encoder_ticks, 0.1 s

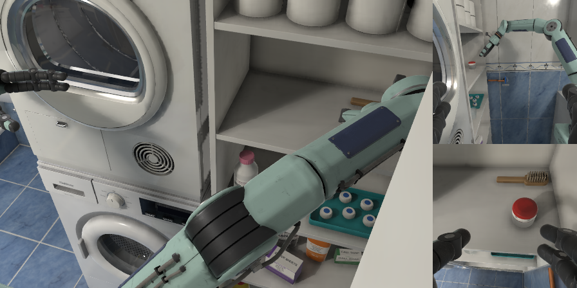R joints 51 16 20 61 -11 73 27, 628 -640 129, 68 9 -73, 3 -99 -9, 95, tips 0 -60 177, 15 58 178, -15 58 178. L joints 8 4 -2 115 32 105 -62, 449 100 162, 0 -100 -7, -100 0 4, 152, tips 0 92 177, 15 -91 178, -15 -91 178. Torso joints 515. Camera -176 -549 763, 69 24 -68, 32 -95 -1
2630,2226,2281,2746,1922,2882,2358,95,0,-60,177,15,58,178,-15,58,178,2135,2095,2020,3359,2407,3239,1347,152,0,92,177,15,-91,178,-15,-91,178,515

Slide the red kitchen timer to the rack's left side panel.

2543,2286,2241,2664,1807,2865,2462,96,0,-60,177,15,59,178,-15,59,178,2135,2096,2020,3359,2405,3241,1346,152,0,92,177,15,-91,178,-15,-91,178,515
